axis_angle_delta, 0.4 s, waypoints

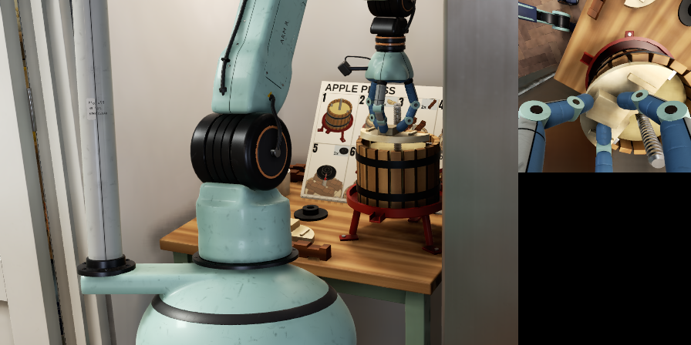R 404 -236 982, -8 5 -100, 92 -38 -9, 31, tips 0 -22 145, 21 12 146, -22 11 146. Base. Camera -1304 -189 1423, 95 12 -30, 11 -99 -6

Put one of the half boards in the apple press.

position: 0.8 -0.3 -0.6; rotation: -0.33 0.63 0.70 0.7; gripper: 1.7; thumb: 0.0 0.4 -0.1; index: -1.1 -0.2 -0.4; middle: 1.1 -0.2 -0.4
base: 0.0 0.0 0.0
